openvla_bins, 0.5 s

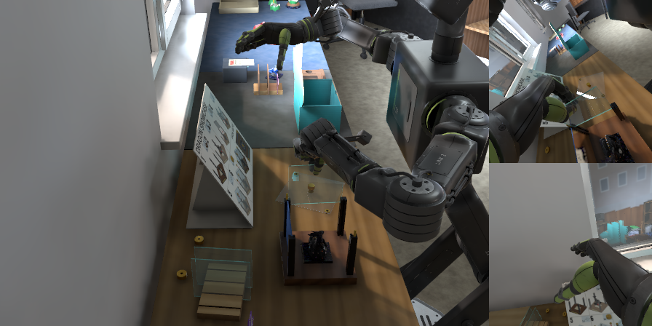R 39 -273 1296, -49 80 -34, -87 -48 13, 96, tips 15 -12 123, 21 106 124, 4 106 125, -13 107 122, -28 104 102. L 179 15 1279, 6 73 68, 3 68 -73, 0, tips 15 -42 123, 23 -53 125, 6 -53 124, -10 -43 56, -21 -38 54. Camera 1754, -2 -84 -54

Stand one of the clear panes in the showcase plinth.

128 128 128 128 128 128 255 128 128 128 128 128 128 128 128 128 128 128 128 128 128 128 132 169 154 129 125 132 2 128 128 128 128 128 128 128 128 128 128 128 128 128 128 128
